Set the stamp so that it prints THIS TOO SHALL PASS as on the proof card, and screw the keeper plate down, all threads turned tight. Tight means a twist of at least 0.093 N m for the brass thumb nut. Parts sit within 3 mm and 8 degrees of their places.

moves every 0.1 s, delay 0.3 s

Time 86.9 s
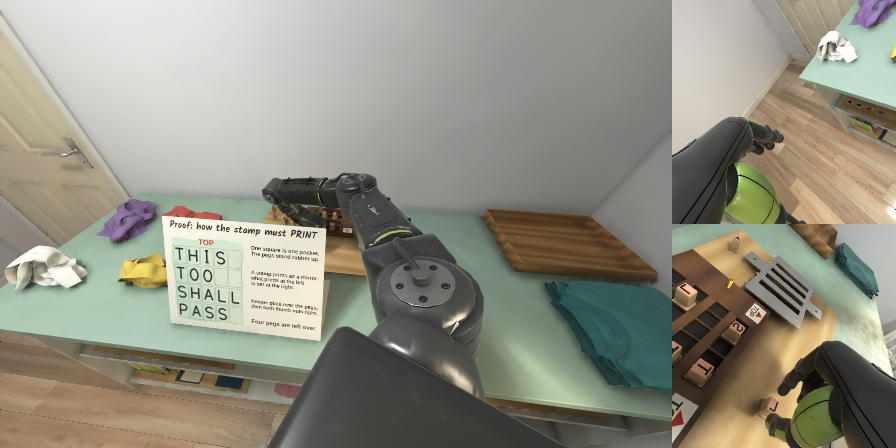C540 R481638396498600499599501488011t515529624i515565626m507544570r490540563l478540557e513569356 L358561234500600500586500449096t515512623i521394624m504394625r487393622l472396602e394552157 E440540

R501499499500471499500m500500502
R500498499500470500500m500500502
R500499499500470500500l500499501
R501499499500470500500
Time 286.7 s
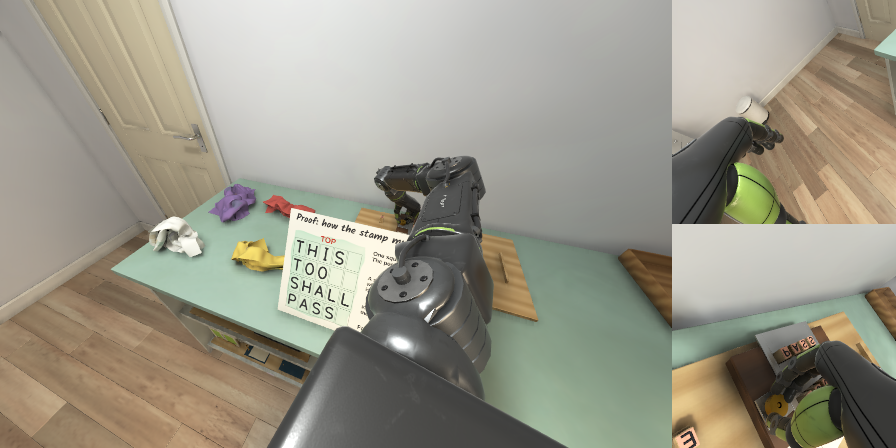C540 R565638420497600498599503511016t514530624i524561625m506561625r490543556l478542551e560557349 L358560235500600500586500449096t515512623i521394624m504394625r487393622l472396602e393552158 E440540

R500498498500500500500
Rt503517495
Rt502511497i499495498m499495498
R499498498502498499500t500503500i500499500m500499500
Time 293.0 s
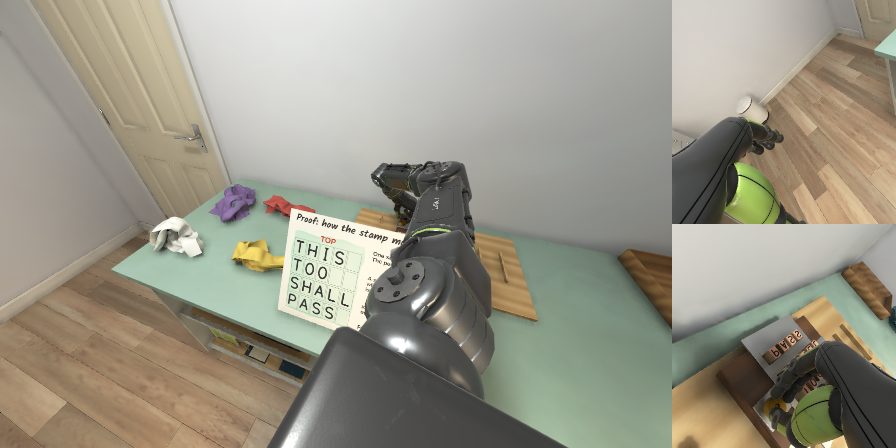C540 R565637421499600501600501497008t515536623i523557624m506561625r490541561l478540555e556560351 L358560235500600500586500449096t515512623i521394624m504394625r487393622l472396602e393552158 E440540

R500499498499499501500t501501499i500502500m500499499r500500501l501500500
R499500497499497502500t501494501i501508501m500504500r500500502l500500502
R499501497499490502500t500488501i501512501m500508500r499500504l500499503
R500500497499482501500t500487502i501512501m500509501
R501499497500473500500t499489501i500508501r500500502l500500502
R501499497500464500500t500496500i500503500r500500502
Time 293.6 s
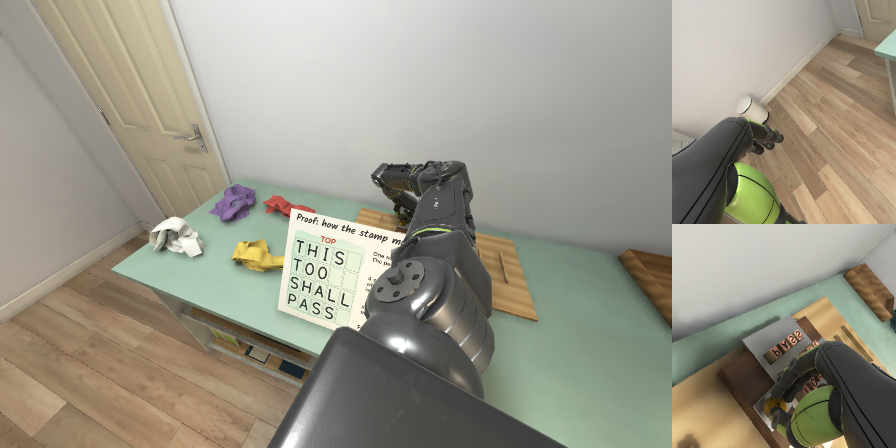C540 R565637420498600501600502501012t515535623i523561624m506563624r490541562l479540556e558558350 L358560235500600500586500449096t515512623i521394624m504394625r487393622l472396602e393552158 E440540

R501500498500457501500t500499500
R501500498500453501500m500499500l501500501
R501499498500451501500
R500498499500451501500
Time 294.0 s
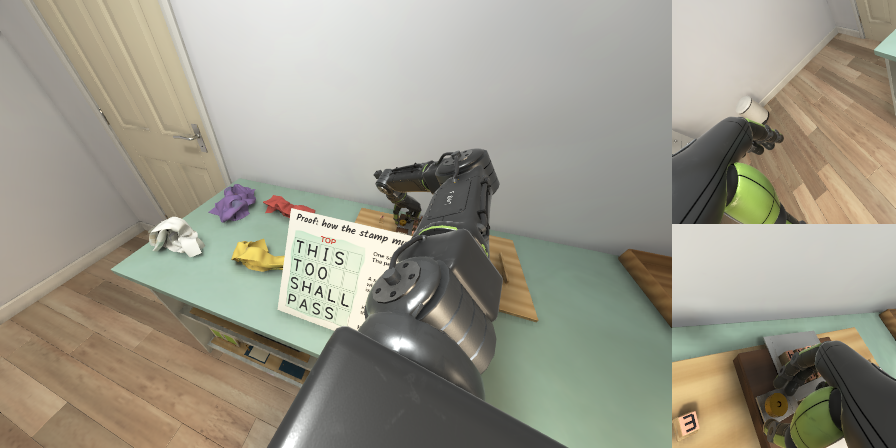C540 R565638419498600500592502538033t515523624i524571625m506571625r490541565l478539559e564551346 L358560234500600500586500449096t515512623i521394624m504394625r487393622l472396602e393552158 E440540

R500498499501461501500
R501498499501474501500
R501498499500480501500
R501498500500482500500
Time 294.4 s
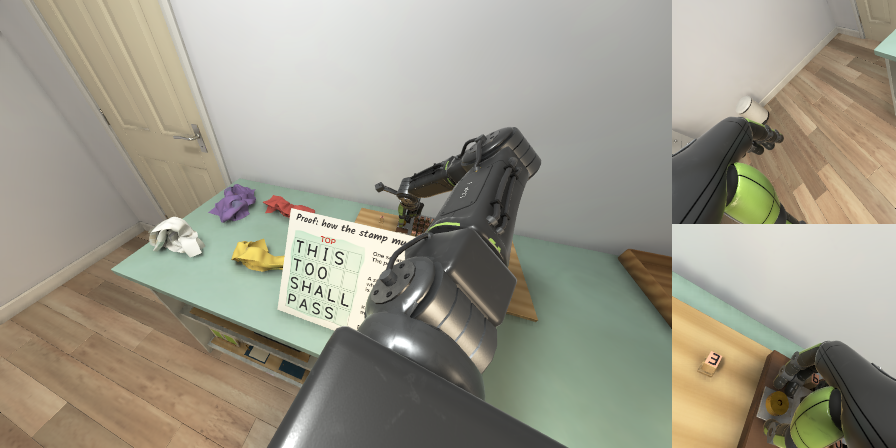C540 R564638419498600499543502590032t515523624i524570625m506570625r490541566l479539560e571541341 L357560235500600500586500449096t515512623i521394624m504394625r487393622l472396602e393552158 E440540

R501497500501484500500
R501497500501484500500
R501498499500484500500
R500499498500482500500
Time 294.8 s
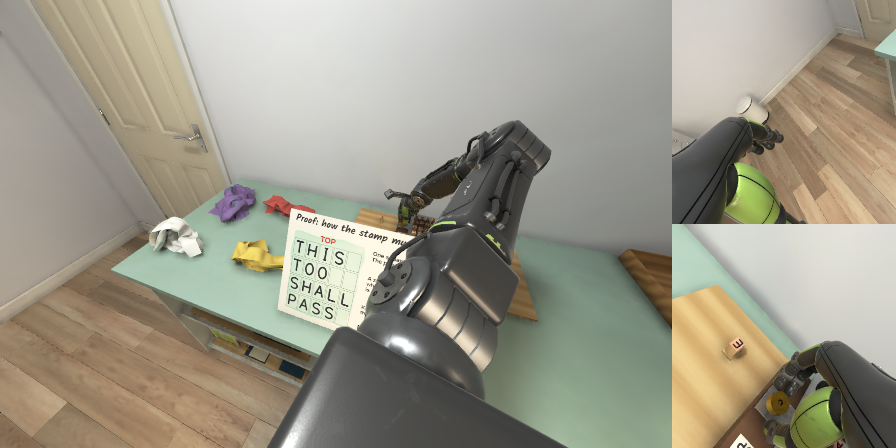C540 R565638419497600499509501600032t515523624i524570625m506570625r490541566l479539560e571539340 L357560235500600500586500449096t515512623i521394624m504394625r487393622l472396602e393552158 E440540

R500500498500480500500
R499500499500479500500
R499500499500476500500
R500500499500472500500
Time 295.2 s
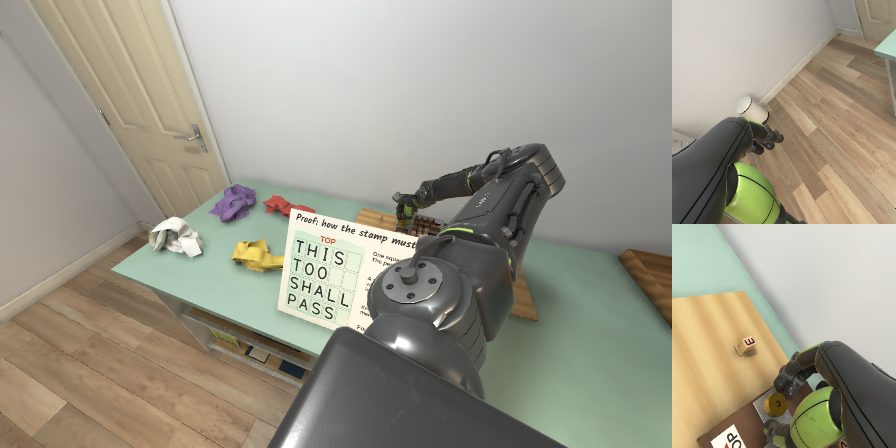C540 R565638419498600499485500599032t515523624i524570625m506570625r490541566l479539560e579547334 L357560235500600500586500449096t515512623i521394624m504394625r487393622l472396602e393552158 E440540

R499500499501472501500
R499500499501476501500
R499499499501482500500
hold
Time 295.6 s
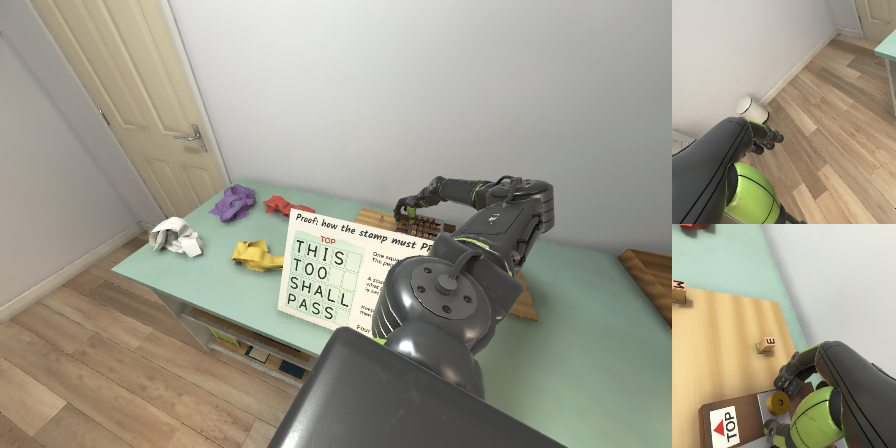C540 R565639419498600498450500587032t515523624i524570625m506570625r490541566l479539560e582561332 L357560235500600500586500449096t515512623i521394624m504394625r487393622l472396602e393552158 E440540

R500498499500498500500
hold
hold
R501498499500501500500t500505500i500496500m500495500
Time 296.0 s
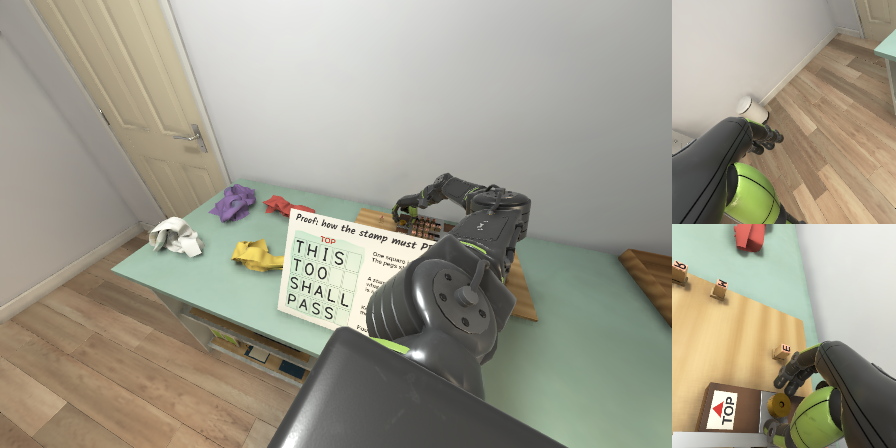C540 R565639419497600499429499571032t515523624i524570625m506570625r490541566l479539560e578567335 L357560234500600500586500449096t515512623i521394624m504394625r487393622l472396602e393552158 E440540

R501497500500503500500
R501497499500506500500i500496500m500495500
R500498499500509500500t500504500i500496500m500495500
R500498499500513499500t500504500i500496500m500495500
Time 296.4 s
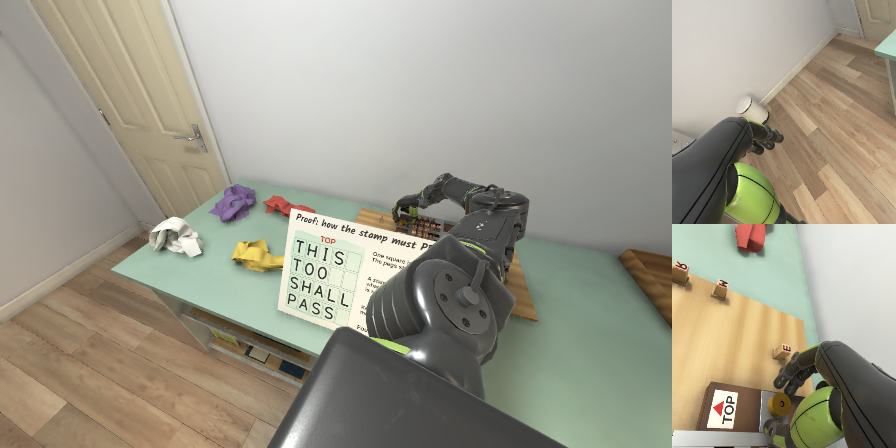C540 R565639419497600499429499571030t515524624i524570625m506569625r490541566l479539560e578567335 L357560234500600500586500449096t515512623i521394624m504394625r487393622l472396602e393552158 E440540

R500498499500520499500t500504500i500496500m500497500
R500499498500527500500t500499500i500496500m500500499
R498497500501532501500t501503499i500499500m500497499
R498497500501532500500t501510497i499497499m500494498r500500498l500500498
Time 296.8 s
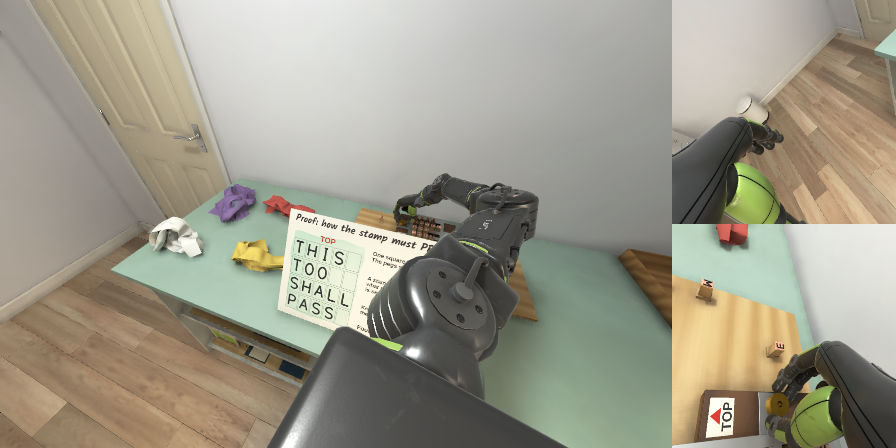C540 R565639420498600499443500582019t515529625i524564625m506563626r490541566l479539560e581562332 L357560234500600500586500449096t515512623i521394624m504394625r487393622l472396602e393552158 E440540

R500500498500525500500t502517495i498494498m500491497r500500497
R500501497499518500500t502519495i499493498l501500497
R500500498499513500500m499492497r500500497
R500500498500509500500i499492498r500500497l501501497
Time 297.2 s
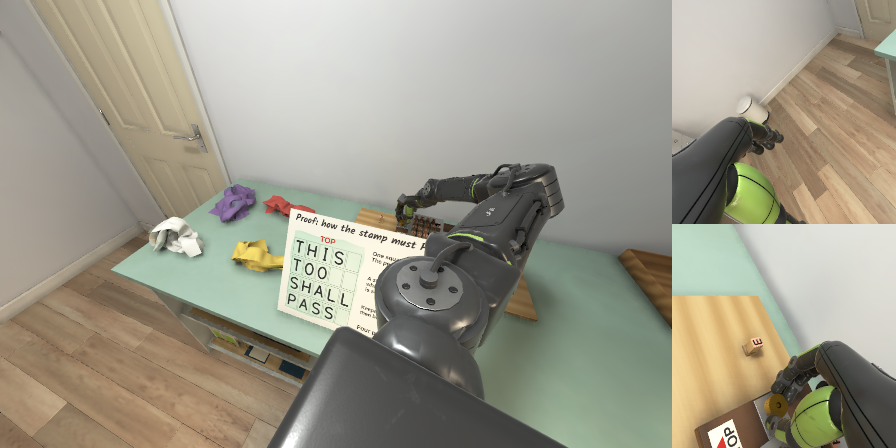C540 R565638420497600500484500599017t514529624i524563625m506561625r490541565l479539559e578547335 L357560235500600500586500449096t515512623i521394624m504394625r487393622l472396602e393552158 E440540

R500501498500504500500
Rr500500497l500500498
Rt503516495l500500498
hold
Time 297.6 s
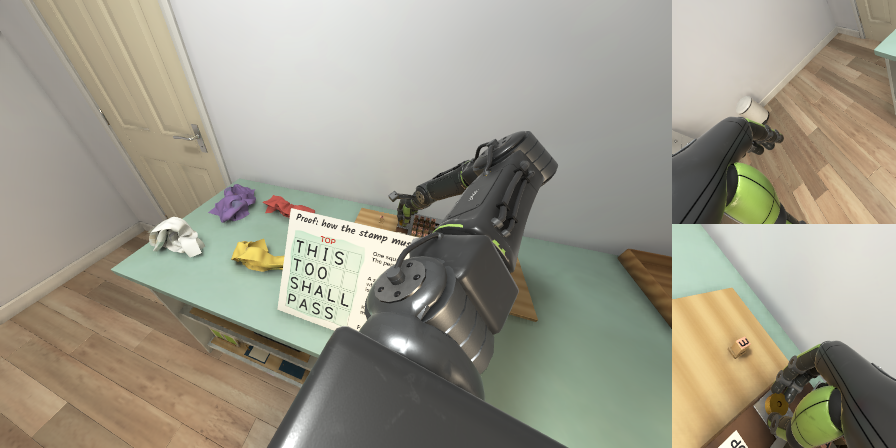C540 R565638420497600500500500600016t514531624i524562625m506561625r490541562l479539556e574541338 L357560235500600500586500449096t515512623i521394624m504394625r487393622l472396602e393552158 E440540

R500500498499502500500r500501497l500501498
R500500498499504500500
R500500498500507500500
R501500498500510500500r500501499l500501499
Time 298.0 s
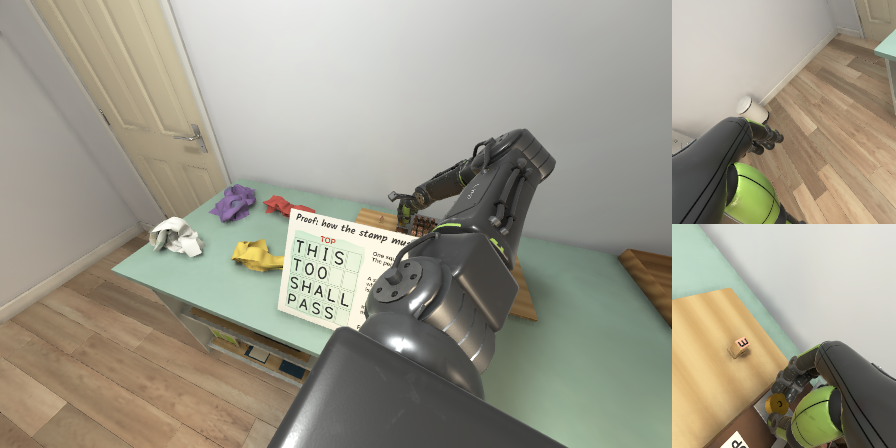C540 R565638420497600500501500600016t514531624i524562625m505561625r490540559l479540553e573541339 L358560235500600500586500449096t515512623i521394624m504394625r487393622l472396602e393552158 E440540

R501500498499518500500
R500500499499530499500
R501499499499539499500i498492497r499501499
R501499500500545499500
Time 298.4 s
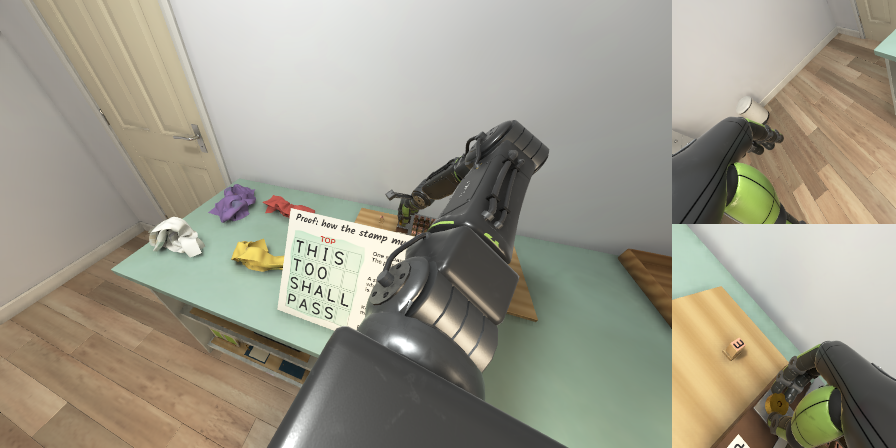C540 R565638420497600500511501599016t514531624i524563625m505561625r490541557l478541552e570538341 L357560235500600500586500449096t515512623i521394624m504394625r487393622l472396602e393552158 E440540

R501499500500547499500
R501498499500548499500
R501498499499548500500
R501498499499546500500
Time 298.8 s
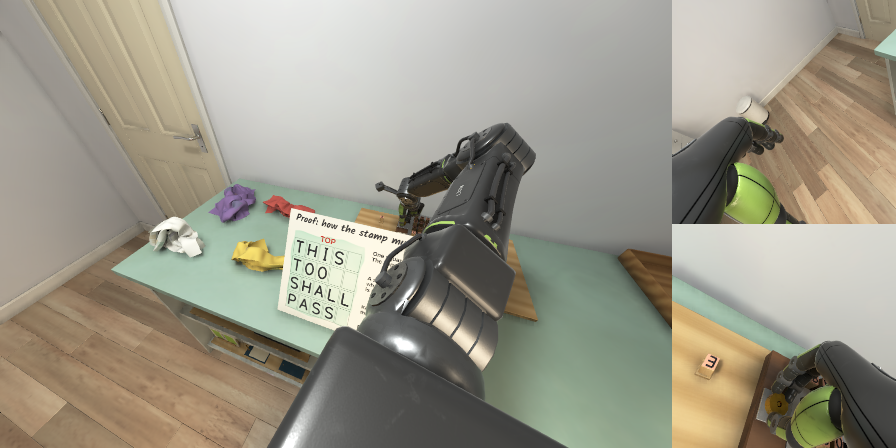C540 R565638420497600499567502574016t514530624i523562625m505560625r489543556l478542551e567544345 L357560235500600500586500449096t515512623i521394624m504394625r487393622l472396602e393552158 E440540

R501498498499542499500
R501498498499535499500
R501498497499527500500
R501498497499516500500
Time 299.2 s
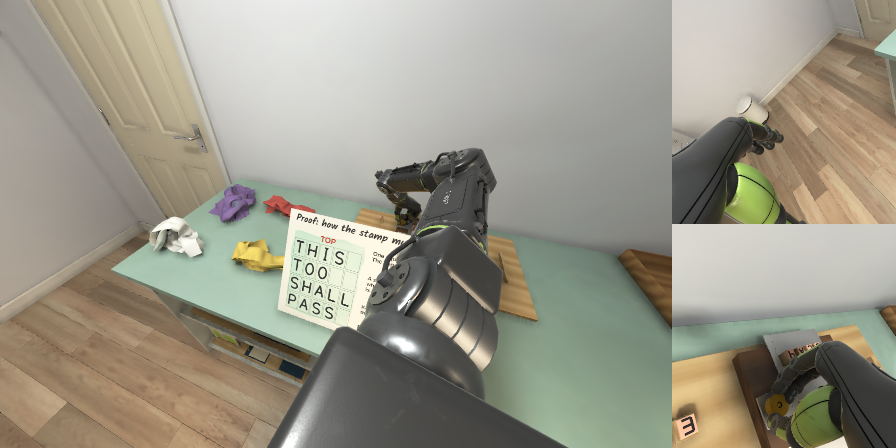C540 R565638420497600500598503522016t514530624i523562625m505560625r489543556l478542551e561554349 L358560235500600500586500449096t515512623i521394624m504394625r487393622l472396602e393552158 E440540

hold
hold
R500498498501498500500t501514496i499494498m500494497
R500498498502495500500t500506498i500497499m500497499
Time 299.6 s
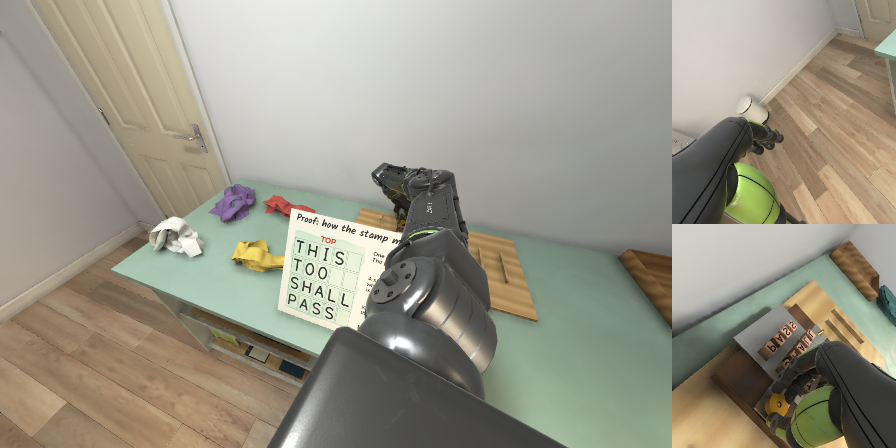C540 R565638420497600499598502482016t515530624i523562625m505560625r489543556l478542551e552565352 L358560234500600500586500449096t515512623i521394624m504394625r487393622l472396602e394552158 E440540

R501497498502487500500t500499500i500501500m500501500
R501496499501478500500t500497500i500503500m500503500
R500496499500468500500t500496500i500505500m500505500
R500496499500460500500t500494500i500507500m500510500r500500503l501498502
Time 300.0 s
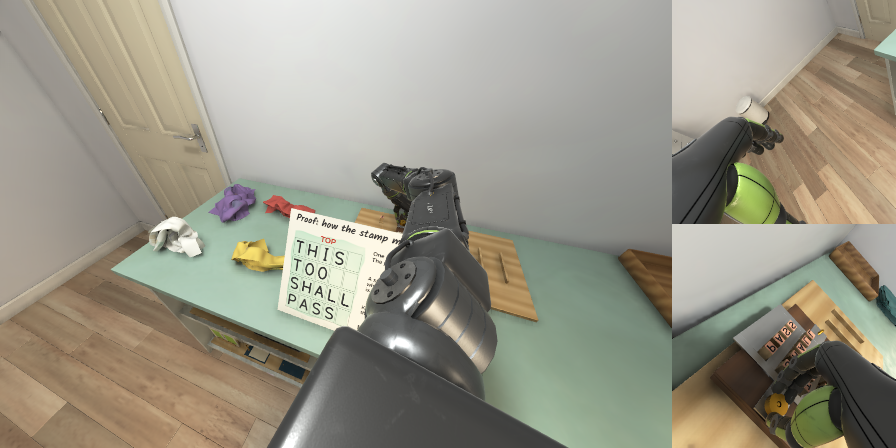C540 R565638420498600500599502485016t515530624i523563625m505560625r489543556l478542551e553564352 L358560234500600500586500449096t515512623i521394624m504394625r487393622l472396602e393552158 E440540

R500497499500452500500t500496500i500504500m501508500r500499504l501497503
R500498498500448501500i500502500m501505500r500498507l500498505
R500498498500446501500m501501500l500499504e515471485
R500498499501448501500m500499500r500501503
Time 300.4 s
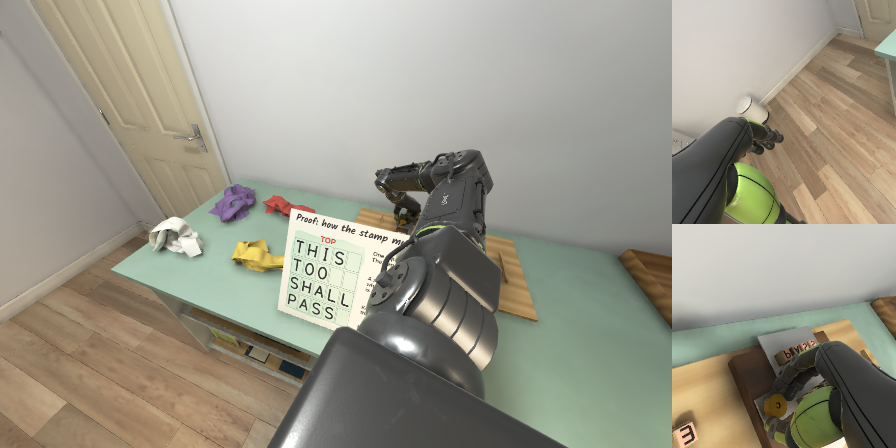C540 R565638420498600501595501531027t515525624i523568625m505566625r489542557l478541551e563551348 L358560234500600500586500449096t515512623i521394624m504394625r487393622l472396602e393552158 E440540

R500498499501460501500r500500502l501500502
R500499499500474500500r500500502l501500502
R500499499500480500500
R501498500501483500500l500500502
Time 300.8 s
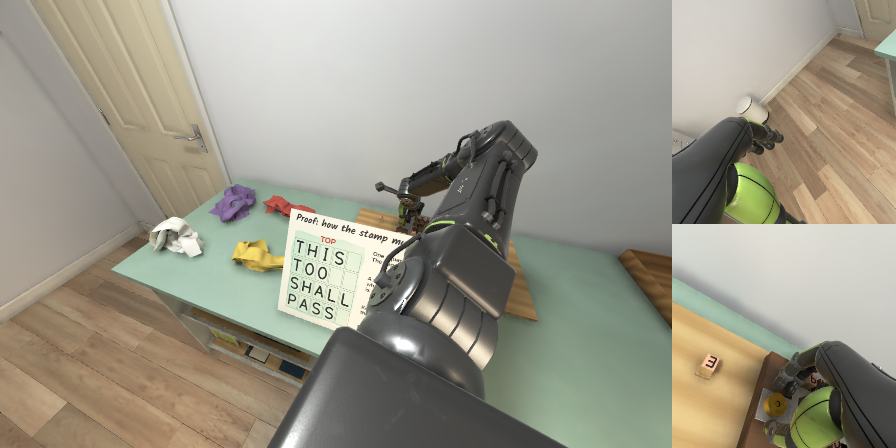C540 R565638420498600500544501590032t515523624i523570625m506571625r490541563l478539557e569538342 L358560235500600500586500449096t515512623i521394624m504394625r487393622l472396602e393552158 E440540

R501497500501487500500r500499501e507504496
R501497500500489500500
R501498499500489500500
R500500498500488500500
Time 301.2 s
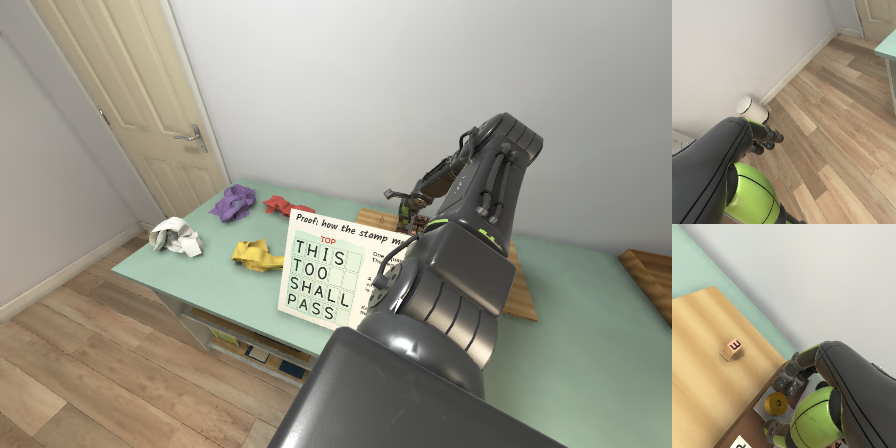C540 R565637419498600500509500600032t515523624i523570625m506570625r490541565l478539559e569537341 L357560235500600500586500449096t515512623i521394624m504394625r487393622l472396602e393552158 E440540

R500500498500487500500
R499499499500487500500
R500498499500487500500
R500499498500484500500
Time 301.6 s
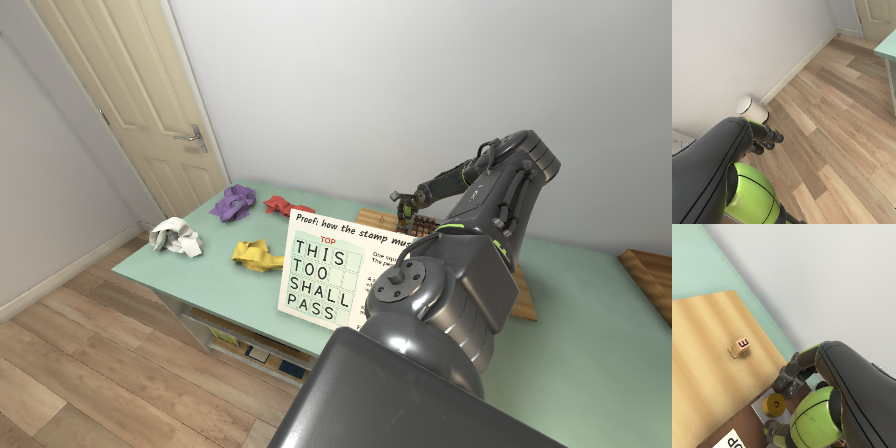C540 R565637420498600500494500600032t515523624i523570625m506570625r490540566l478539560e576543337 L357560235500600500586500449096t515512623i521394624m504394625r487393622l472396602e393552158 E440540

R500500499501480500500
R500501499501477500500
R499501499500477500500
R499500499500480500500
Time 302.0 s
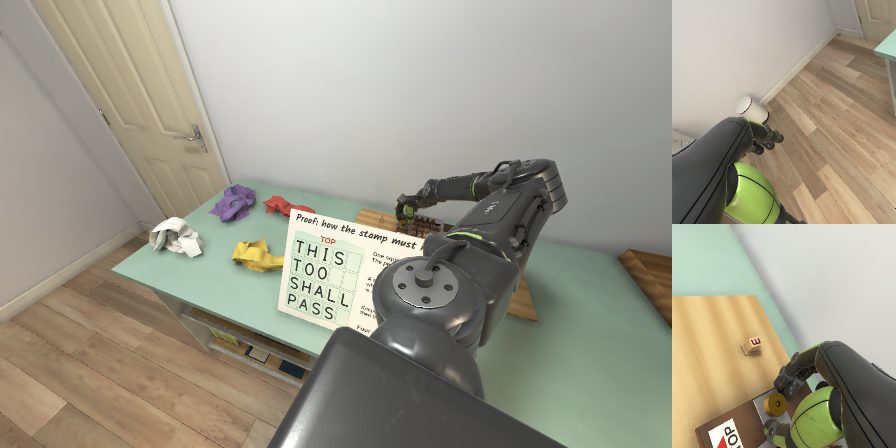C540 R565638419497600500473500596032t515523624i523570625m506570625r490540566l478539560e582552332 L357560235500600500586500449096t515512623i521394624m504394625r487393622l472396602e393552158 E440540

R499498499501488500500
hold
hold
hold
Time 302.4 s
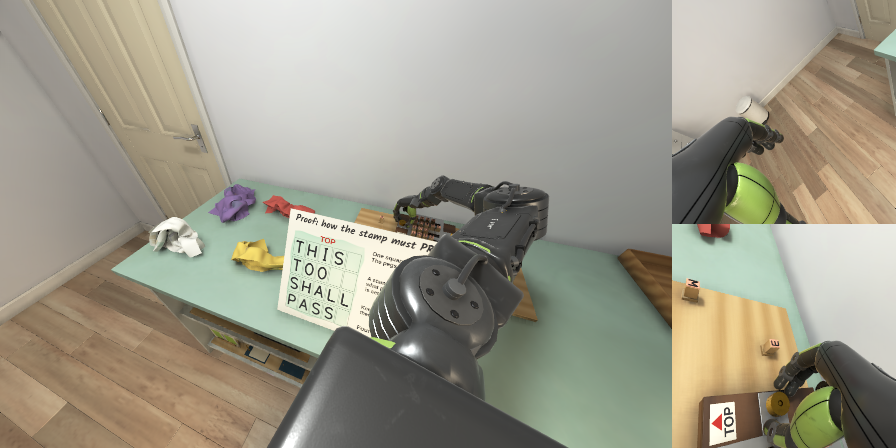C540 R565639419497600500443499582032t515523624i523570625m506570625r490540566l478539560e581563332 L357560235500600500586500449096t515512623i521394624m504394625r487393622l472396602e393552158 E440540

hold
hold
R500499499500501500500t500505500i500496500m500495500
R500499499500503500500
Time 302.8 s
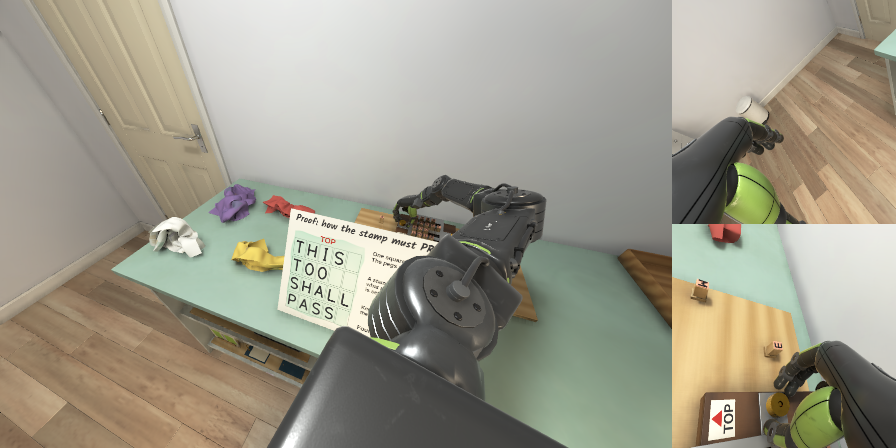C540 R565639419497600500441498581032t515523624i523570625m506570625r490540566l478539560e581564332 L357560234500600500586500449096t515512623i521394624m504394625r487393622l472396602e393552158 E440540

R500498499500506500500t500505500i500496500m500495500
R500498499500509500500t500505500i500496500m500495500
R500499499500513500500t500504500i500496500m500495500
R500499499500519500500t500499500i500496500m500495500
R500498499500524500500t501502499i500501500m500499499
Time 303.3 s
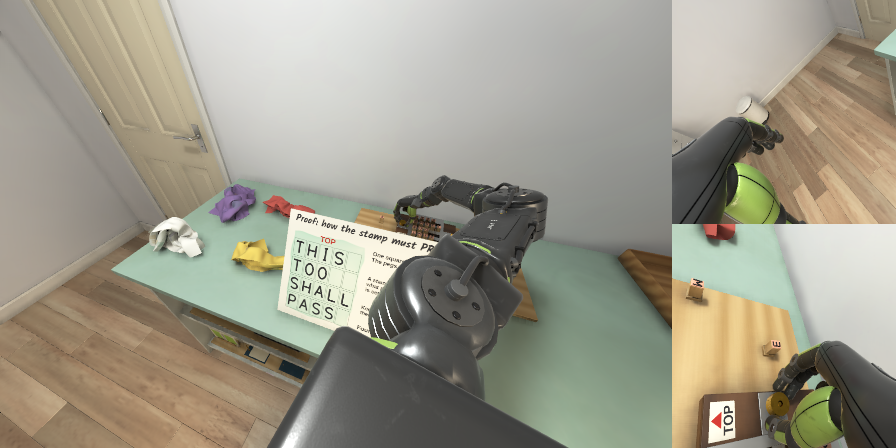C540 R565639419497600500446498584022t515528624i523566625m506565625r490540566l478539560e582562331 L357560234500600500586500449096t515512623i521394624m504394625r487393622l472396602e393552158 E440540

R496497501500526501500t501509498i500498499m500497498r500500499l501501499
R488494504502525504500t502516496i499495498m500494497r500500497l501500497
R481490508503522507500t503520494i499492498m500493497l501500497
R479488510503519508500m500492497r500500497l501500497
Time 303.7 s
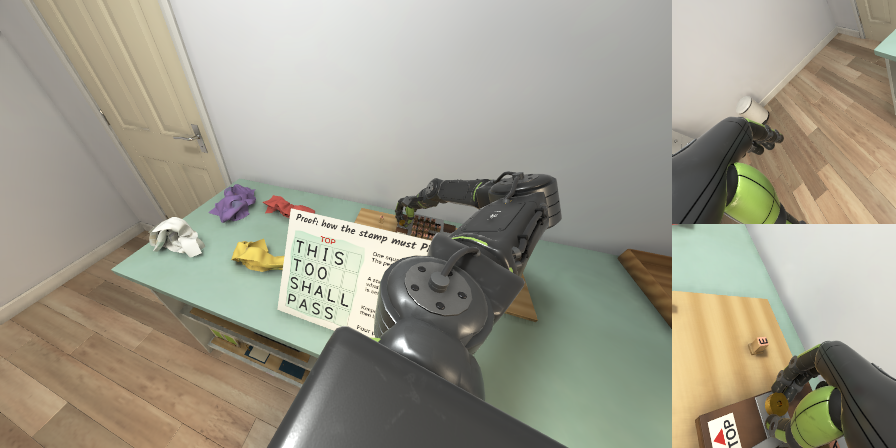C540 R565639420497600500470499595020t515528625i524563625m506562626r490540566l478539560e582554332 L357560235500600500586500449096t515512623i521394624m504394625r487393622l472396602e393552158 E440540

R500499498499517501500m499491497r500500497l501501497
R518510486494522494500t503517495i499492498
R521509486495532493500m499491496r500500497l500500498
R516505491497543495500t500513496i498487496r500501497l500500498
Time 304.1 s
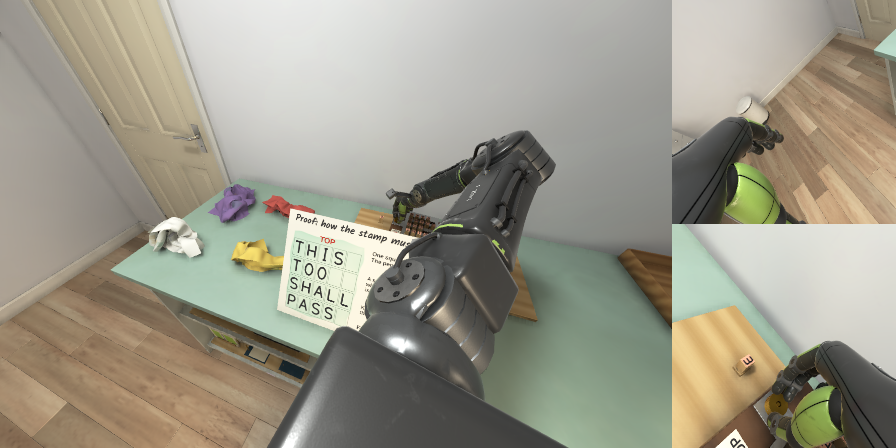C540 R559636423491599504504496600016t514531624i524563625m507562625r490540562l479539556e569538341 L357560234500600500586500449096t515512623i521394624m504394625r487393622l472396602e393552157 E440540

R510503497499548497500t498507498i497485496l500500498
R506502500499547499500i496483495r500501498l500501498
R504501500499547499500
R504501499498546499500t501512496r500501498l500501499
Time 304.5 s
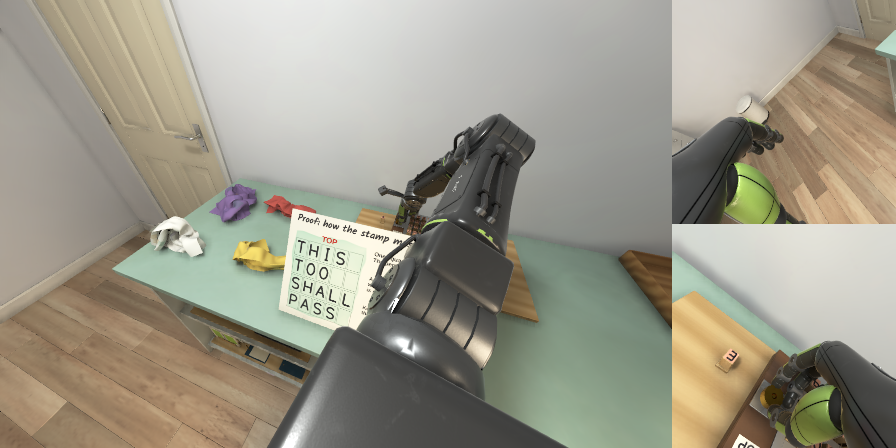C540 R564638420496600500542501591009t517537623i526568627m505554622r490540559l479540554e567538344 L358560234500600500586500449096t515512623i521394624m504394625r487393622l472396602e394552158 E440540

R504501497498543499500t503515496i498490497m500500501l500501499
R504500496499538499500
R504500496499530499500t505516495r500502499
R503500496498522499500
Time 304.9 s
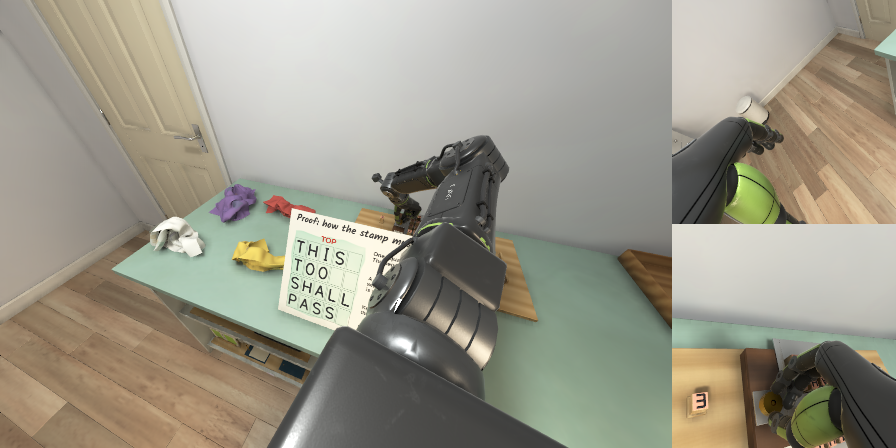C540 R564638421496600501593503536011t513531624i524562625m505553622r490541557l478541552e562552348 L358560235500600500586500449096t515512623i521394624m504394625r487393622l472396602e394552158 E440540

R502501498499512499500t506511497i499497499m501502501
R502502499499505500500t503506499i500501500m501503501r500499502l501500501
Ri500501500r500499503l501499502
Rt504506499m500500501
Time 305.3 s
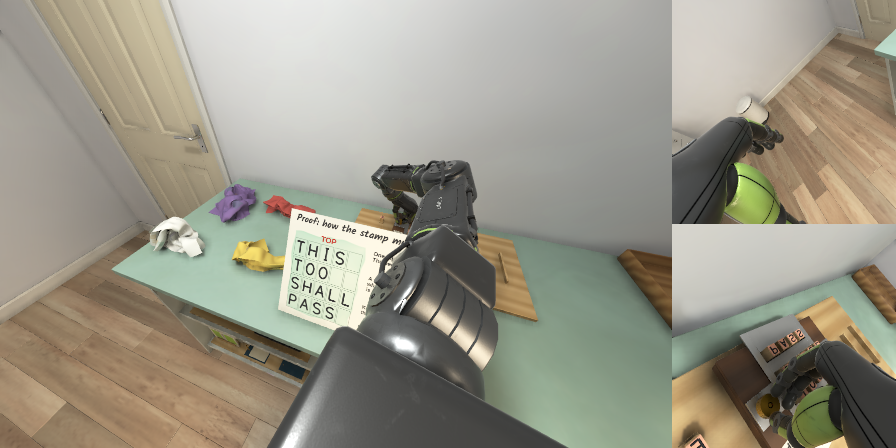C540 R564637420497600501600503497003t512536623i523557624m505553623r490543556l478541551e557561351 L358560235500600500586500449096t515512623i521394624m504394625r487393622l472396602e394552158 E440540

R501500500500500500500t504508498i500499500m500499500
Rt504508498i500498500m500498499
Rt504509498
Rt505510497i500497499m500498499r499500499
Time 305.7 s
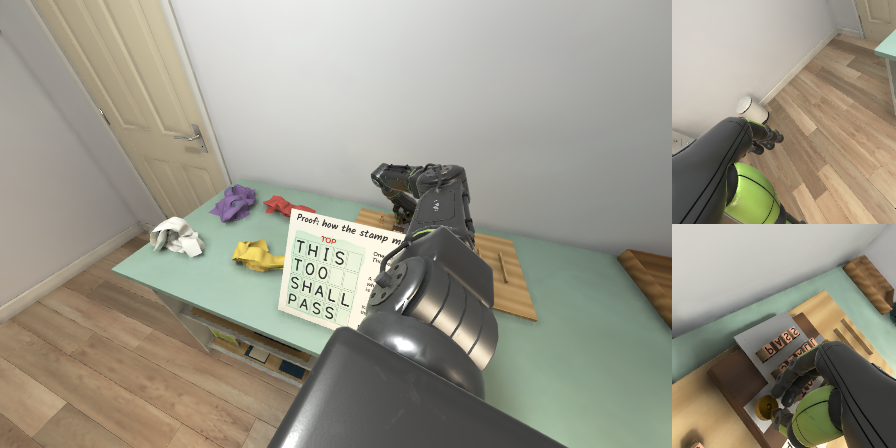C540 R564637421497600501600503495006t512536623i523558624m506556624r490542558l479541553e556562351 L358560235500600500586500449096t515512623i521394624m504394625r487393622l472396602e394552158 E440540

Rl500501499
R501501499499498499500t505505499i500501500m500502501r500500501l500500501
R501502499499495498500t504495501i500507501m500511502r500498503l501499504
R501503500499488498500t504487501i501512501m500516502r501497505l500499503
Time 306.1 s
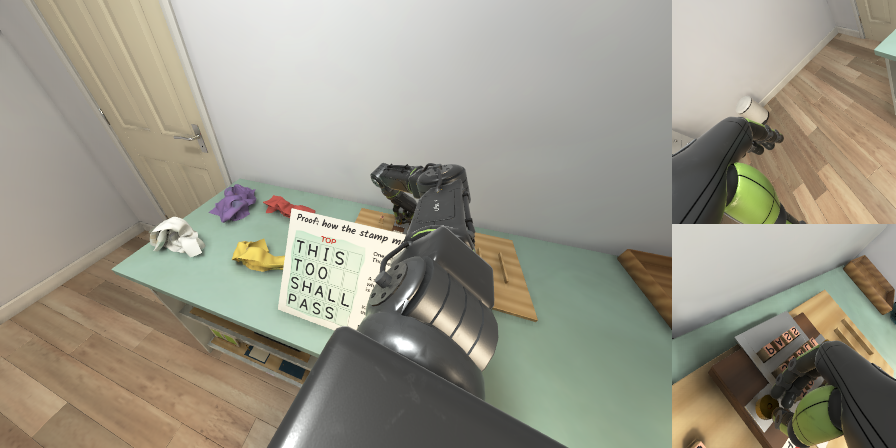C540 R564637421497600501600503495003t511537623i523557624m506554623r490542558l479540553e556561351 L358560235500600500586500449096t515512623i521394624m504394625r487393622l472396602e394552158 E440540

R500503502499479500500t504485502i500512501m500514502l501498503
R497504503499469501500t505485502i500507501r500499503l500499503
R496505503499460501500t505486502
R498503502499452500500t503493500r500500502
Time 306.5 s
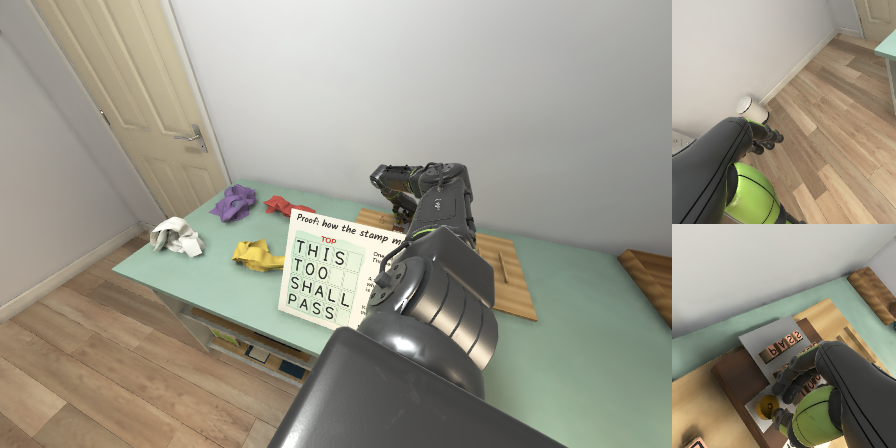C540 R564637421499600501600501505013t512535623i524563625m506563624r490540561l479540556e558560351 L358560235500600500586500449096t515512623i521394624m504394625r487393622l472396602e394552158 E440540

R500499500500448501500t499501500l500500501
R500498497500449501500t498504500r500501501
R501497496499453501500
R501498497499461501500r500501501
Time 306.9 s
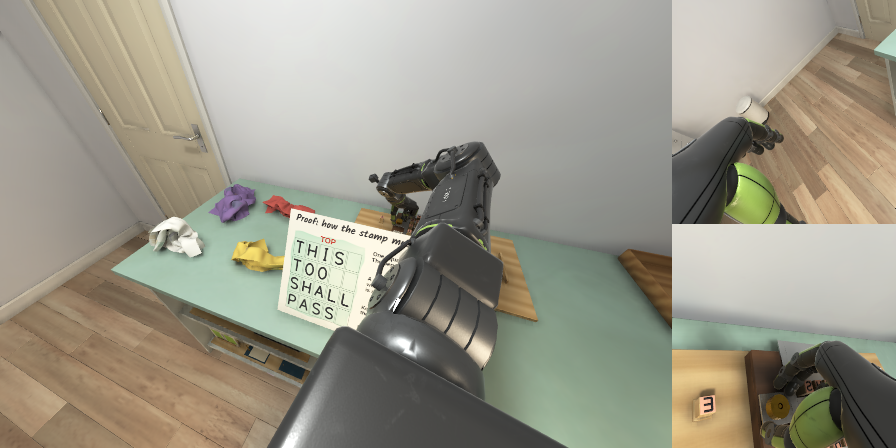C540 R562639422499600500581501559036t517519625i524571626m506571626r490539564l478539558e563548347 L358560235500600500586500449096t515512623i521394624m504394625r487393622l472396602e393552158 E440540

R502498499500474500500
R502498499501483500500
R502497500501486500500
R502496500501487500500
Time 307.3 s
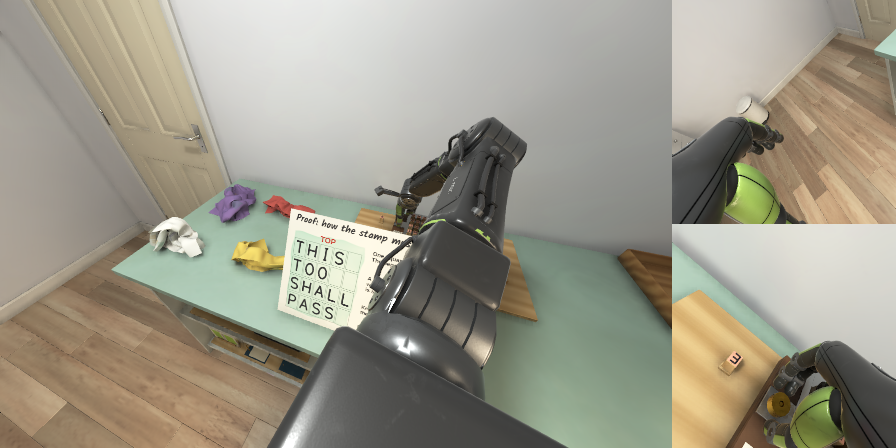C540 R561639422498600499524502597033t515523625i524571626m506571626r490540565l478539559e565538345 L357560235500600500586500449096t515512623i521394624m504394625r487393622l472396602e393552158 E440540

R501498498500487500500
R501499498500488500500
R499500498500487500500
R499499499500485500500
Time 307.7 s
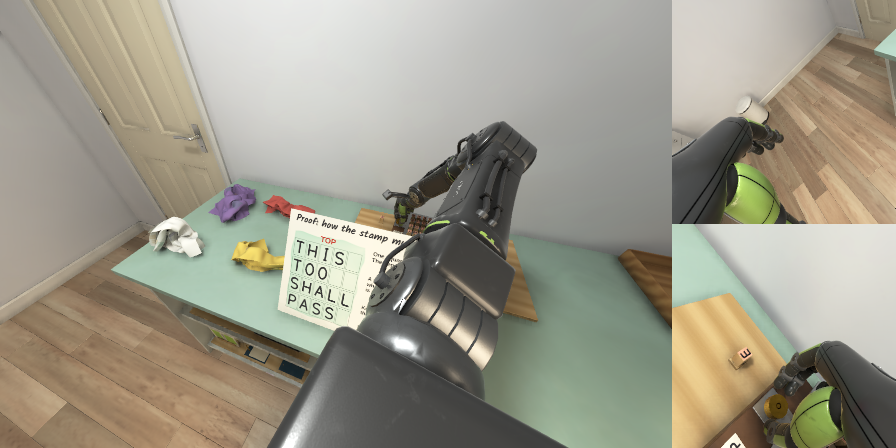C540 R562638422499600500501500600033t515523625i524571626m506571626r491540566l478539559e569540342 L358560235500600500586500449096t515512623i521394624m504394625r487393622l472396602e393552158 E440540

R499499499500484500500
R500499499500483500500
R501499499500479500500
R500500498500475500500
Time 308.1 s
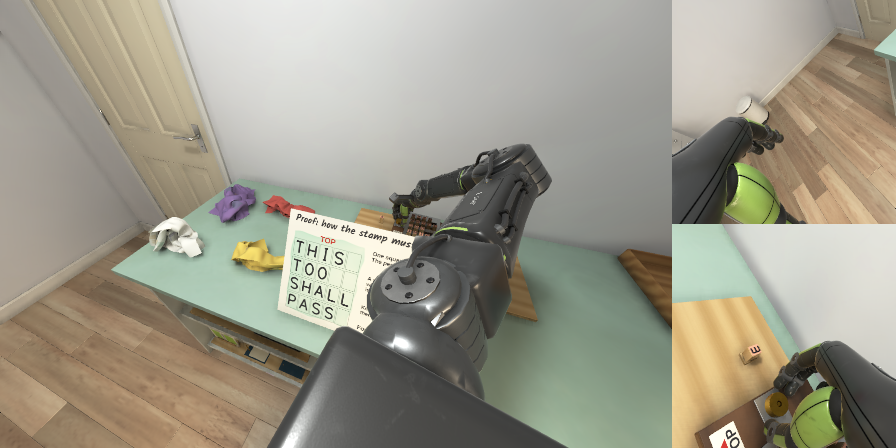C540 R562639422498600500478500598033t515523625i524571626m506571626r491540566l478539559e577550336 L357560235500600500586500449096t515512623i521394624m504394625r487393622l472396602e393552158 E440540

R499501499500474500500
R500501499500476500500e489525508
R500501499500481500500
R499501498500490500500t498500500m501498499
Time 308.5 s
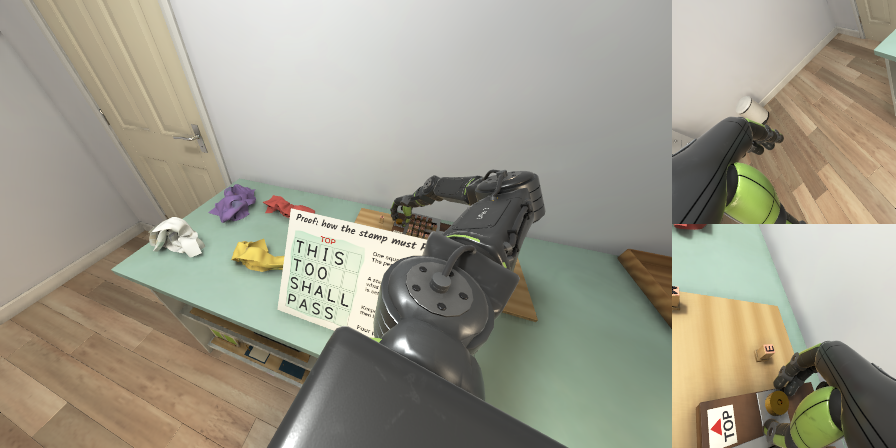C540 R562640422498600499451500587033t515523625i524571626m506571626r491540566l478539559e579558335 L357560235500600500586500449096t515512623i521394624m504394625r487393622l472396602e393552158 E440540

Rt498500500
Rt498501500
Rt498501500
R502500499501501500500t499505500i500494500
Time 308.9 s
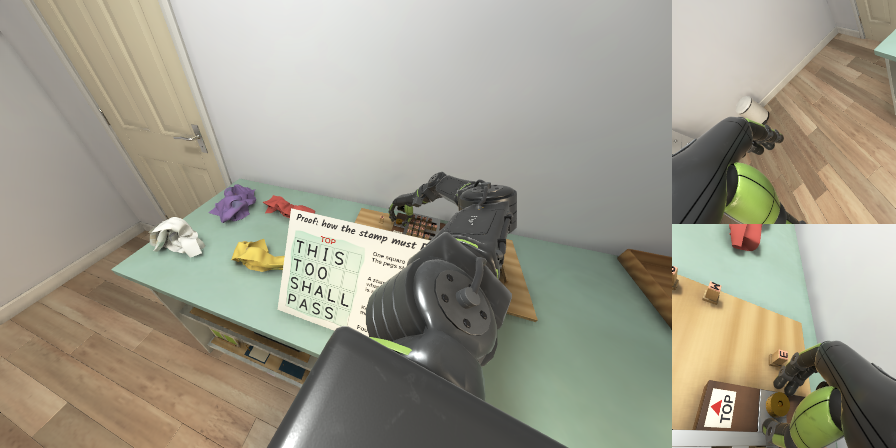C540 R562640422498600499430500571033t516523624i524571626m506571626r491540566l478539559e574566339 L358560235500600500586500449096t515512623i521394624m504394625r487393622l472396602e393552158 E440540

R502499498501503500500
R501498498500506500500t499505500i500493500
R501499499500510500500t500505500i500493500m499500500
R501499499500515499500t500505500i500493500
R501499498500520499500t500505499i500499499
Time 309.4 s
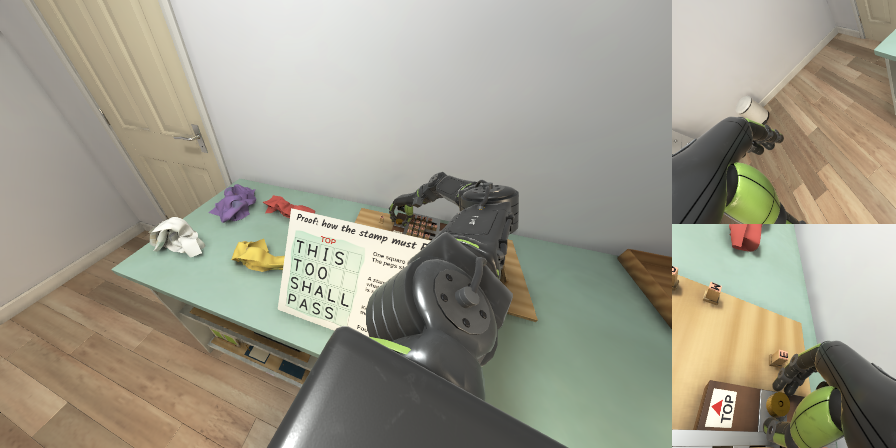C540 R562640422498600499432499573027t515526625i524565626m507571625r491540566l478539559e576565337 L358560235500600500586500449096t515512623i521394624m504394625r487393622l472396602e393552158 E440540

R501499499501526499500t500501500i499495499
R499498500501530500500t502506498i499492498m500497499r499500499
R496497501501530501500t502512496i498488497m500494498r500500497l501501498
R498498500501526501500t502518495i498488496m500492498r500500497
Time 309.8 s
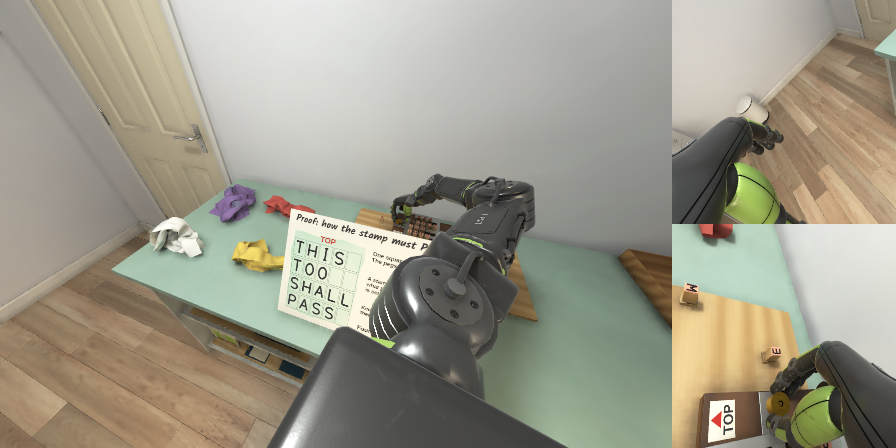C540 R562640422498600498453501588022t514530625i524563626m506571625r491540566l478539559e579558335 L357560235500600500586500449096t515512623i521394624m504394625r487393622l472396602e393552158 E440540

R501500498500523500500t503518494r500500497l501501497
R502500497499521499500t504518494i498490496m500496499r500500497
R502501497499521499500t504517495r500500497l500500498
R502501498500523500500t504511497i497491497m500499500r500500497l500500498
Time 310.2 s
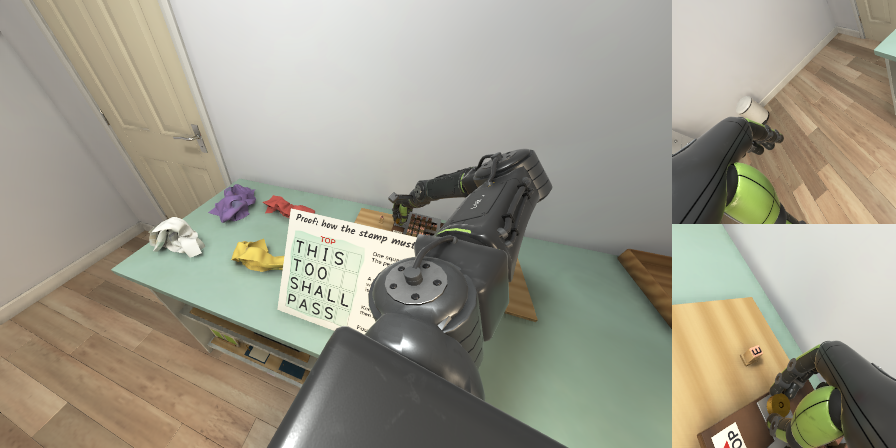C540 R562639422498600500488500599017t514530624i524560626m506565623r490540564l479539557e575547338 L357560235500600500586500449096t515512623i521394624m504394625r487393622l472396602e393552158 E440540

R502500498500529500500t505512497r500500497l500500498
R503500498500538499500t505514496i497490497m500498499l500501498
R503500498500545499500t505516495i498488496m500497499r500501498l500501498
R502499498500547499500r500501498l500501498
